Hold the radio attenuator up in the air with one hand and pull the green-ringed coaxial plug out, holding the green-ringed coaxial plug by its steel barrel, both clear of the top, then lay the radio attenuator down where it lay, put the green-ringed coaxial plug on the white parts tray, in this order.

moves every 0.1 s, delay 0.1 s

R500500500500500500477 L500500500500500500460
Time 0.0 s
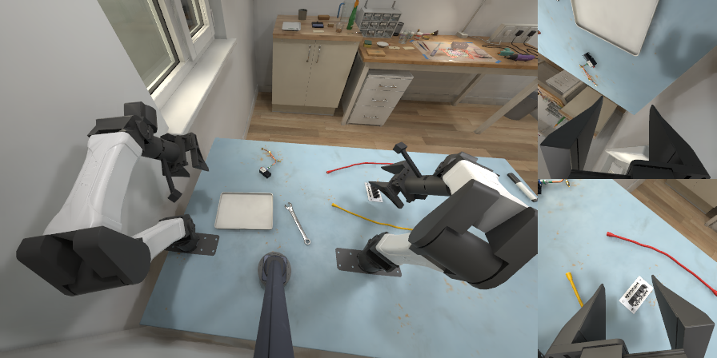C555 R597629344473579555573479565075 L441618339532582547409540493075

R496500501501497498500 L501500501500500500460
R490500502503493495500 L503500503499501499461
R484500503506489492500 L504499504498501499500
R480500504507486490500 L505499506498501499500
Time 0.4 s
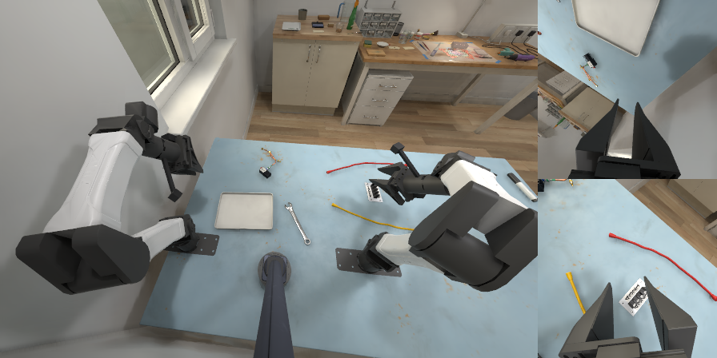C555 R594629345472578556567474570052 L442618339533583545409540494027

R477501505508484489500 L506499506499501499500
R477501505508484488500 L506499507499502498500
R477501504508484488500 L506499507498502498500
R477500504508484488500 L507499508498502498500
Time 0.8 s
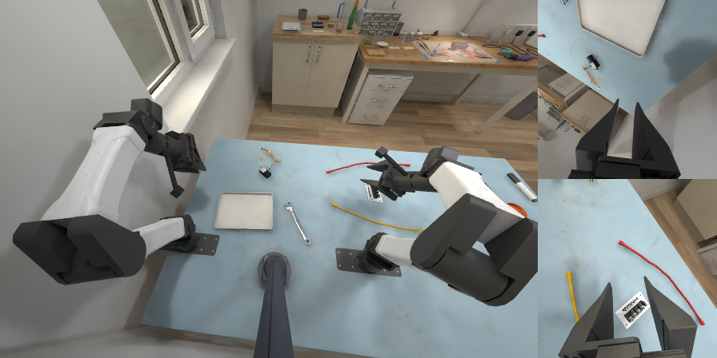C555 R585629347471576558547458578052 L444618341536583542409542495027

R477501504508483488500 L508499508498502498500
R477501505508483488500 L509499508498502498500
R477502505508484488500 L509498509498502498500
R477502505508484488500 L509498509498502497500
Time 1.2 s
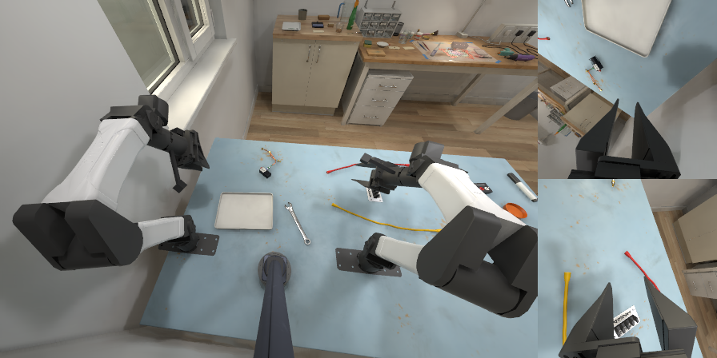C555 R576629348469574560524445580052 L447618344539584539410544496027

R477502505508484488500 L509499509498502497500
R477502505508484488500 L510499509497502497500
R477502505509484488500 L510499509497502497500
R477502505509484489500 L510499509498503497500
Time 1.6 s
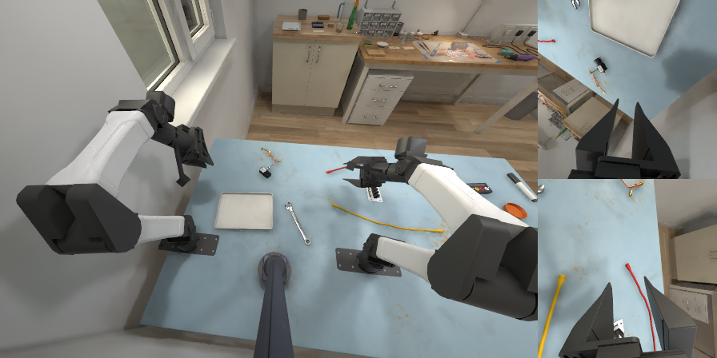C555 R567630350467573561499436577052 L450618347542584534411546496027

R477502505508483489500 L510500509498503497500
R477503505508484488500 L510499509498502497500
R477503505508484488500 L510500509497502497500
R477502505509484488500 L510500509497502497500
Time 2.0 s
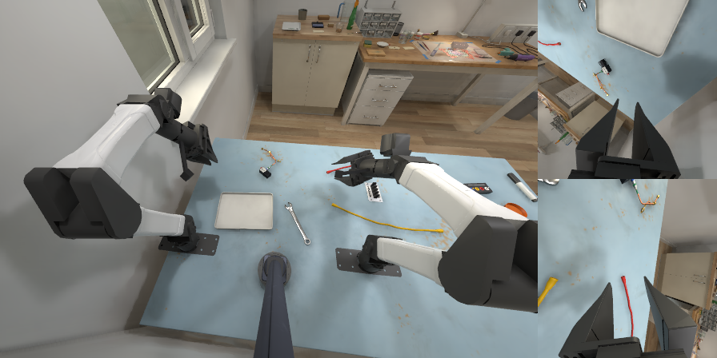C555 R557631352464571561472430566052 L454618350546584529413549498027

R477502505509484489500 L510500509497503497500
R477502506509483488500 L510500509498503497500
R476503506509483488500 L510500509498502497500
R476503506509484488500 L510500508497502497500
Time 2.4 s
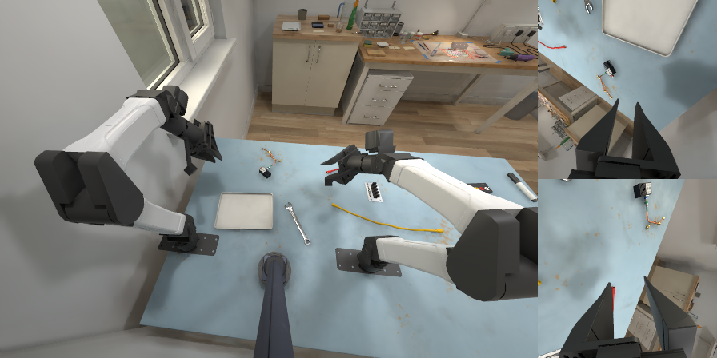C555 R548632353461570560449429549052 L457618353549583525414551499027

R477504505508484489500 L510500508497502497500
R477504506508484489500 L509501508497502497500
R476504506509484489500 L509501508497502497500
R476504506509484489500 L510501509497503497500
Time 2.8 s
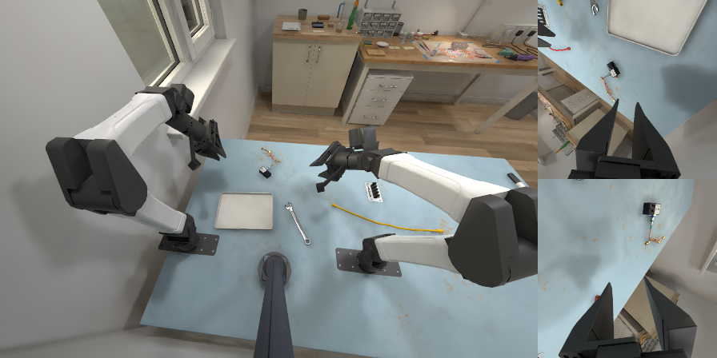C555 R540633354459569559434433533052 L460619356552583521416554499027

R476504506509484489500 L511501508497503497500
R476505506509483488500 L510501508497503498500
R477505506509483488500 L510501507497502498500
R477505506509484489500 L510501507497502497500
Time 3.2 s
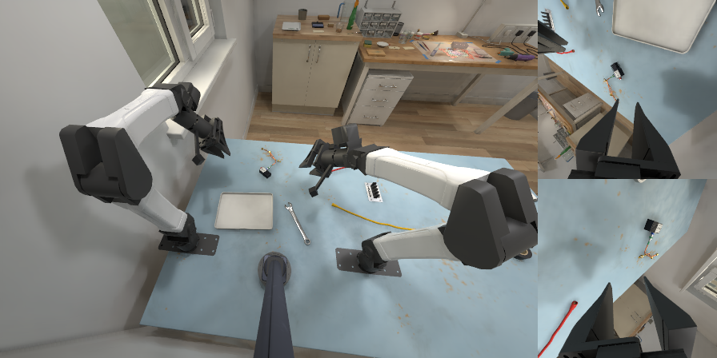C555 R532635356457569558420441510052 L463619359555582517417555500027

R476505506508484489500 L510501507496502497500
R476505506508484489500 L509501508496502497500
R476505506509483489500 L509501507496503497500
R476505505509484489500 L509502507497503497500
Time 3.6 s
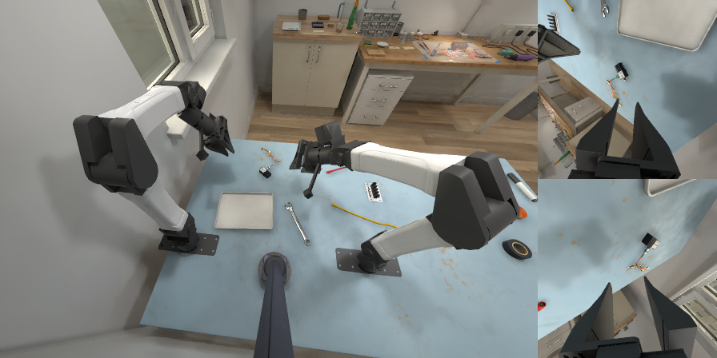C555 R522638358454570555412454485052 L467620362558581511419558500027

R476506505509484489500 L509502507497503497500
R476506506509484489500 L509502507497502497500
R476507506509483489500 L509502507497502498500
R476506506509484489500 L509502506497502498500
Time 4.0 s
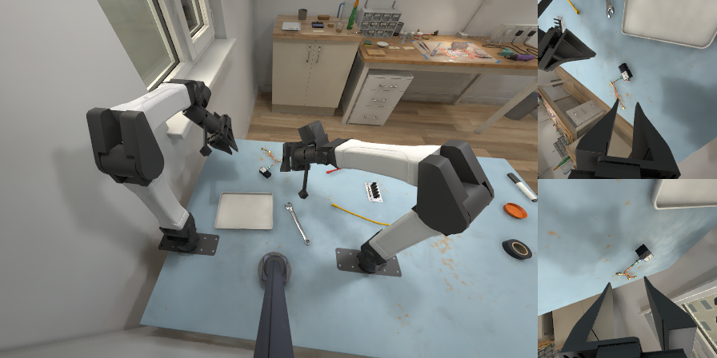C555 R514640359453570553412467465052 L469621365560579508420560501027

R476507506508484488500 L509502506497502498500
R476507506508484488500 L508502506497502497500
R477508505508483488500 L508502506497502497500
R477508504508484489500 L507502505497502498500
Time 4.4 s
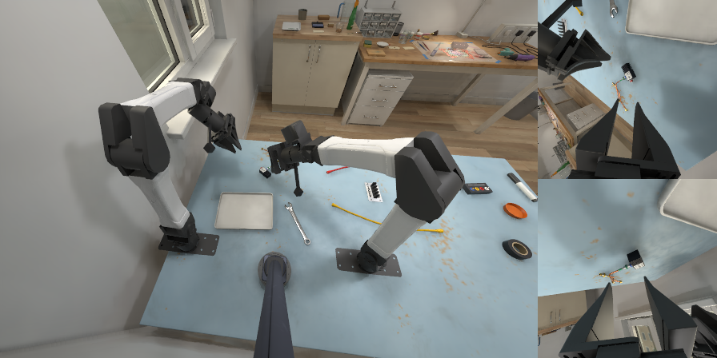C555 R505642361452572551418484445052 L472622367562578504422562501027

R479508503508485490500 L507501505497503498500
R481508503507486490500 L507501505
R486506502505490492500 L506501504498502498500
R493503502
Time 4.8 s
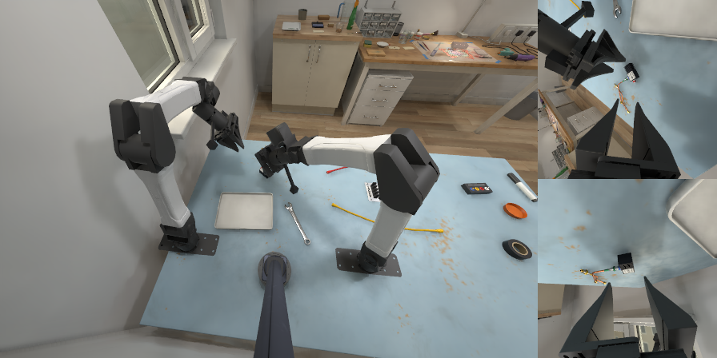C555 R498644362451573549428498431052 L474623369563577500423563501027

L502500500
R500501500500499499500
hold
hold
R501505502500501501500
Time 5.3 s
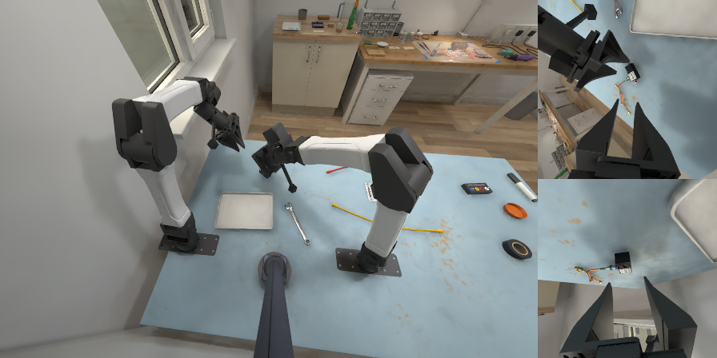C555 R497645362451573548429499430052 L474623370564577500423564501027

R500511504499502503500
R499517506499503505500
R497520506499503505500
R497521505500503504500
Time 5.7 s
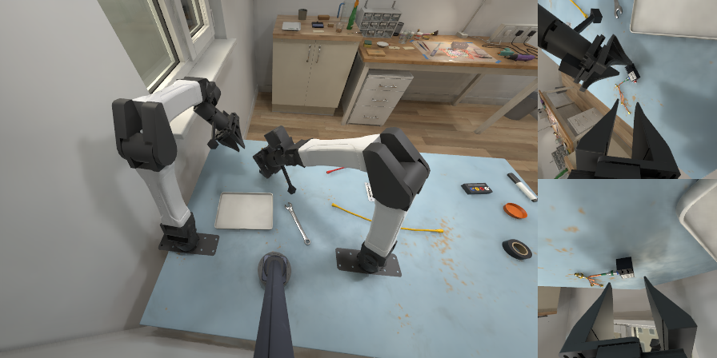C555 R497650364450571549427496432052 L474623370564577500423564501027

R497519504
R497515503
R498510502
hold
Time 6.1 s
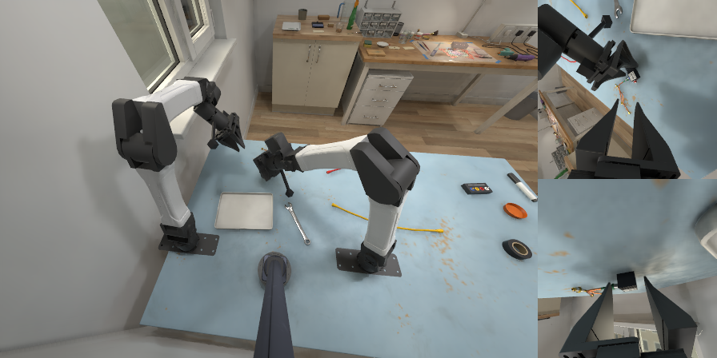C555 R496655365449570550426495433052 L474623370564577500423564501027

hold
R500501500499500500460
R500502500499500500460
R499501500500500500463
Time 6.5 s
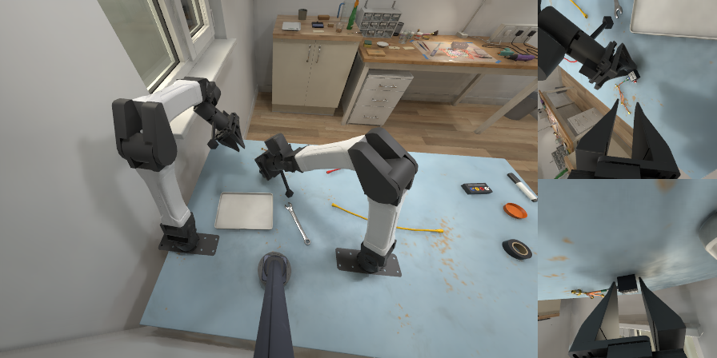C555 R496656365449570550426495433024 L474623370564577500423564501027

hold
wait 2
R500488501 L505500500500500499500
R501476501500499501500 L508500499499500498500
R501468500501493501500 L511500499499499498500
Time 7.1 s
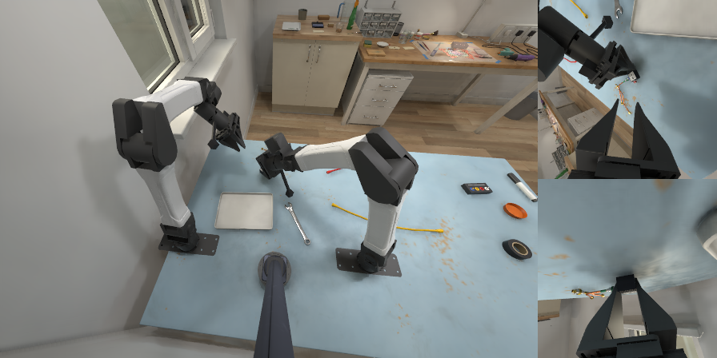C555 R496652365449571549427495432024 L476623369564577499423564501027

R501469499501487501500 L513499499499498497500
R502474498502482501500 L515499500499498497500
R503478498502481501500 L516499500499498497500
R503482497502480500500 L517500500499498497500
